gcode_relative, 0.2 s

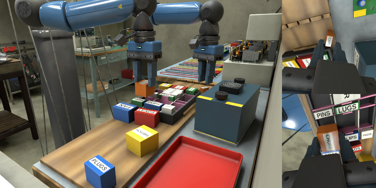R 387 -55 108, 0 -1 -100, 100 -9 0, 42. L 526 140 84, 0 0 -100, 89 -45 0, 23. Base. Camera 699 -567 281, -51 79 -34, 85 53 -3

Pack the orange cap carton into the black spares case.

T1 G91 G1 X-0.7 Y6.3 Z-1.5 A0.2 B0.0 C1.7 S40.4
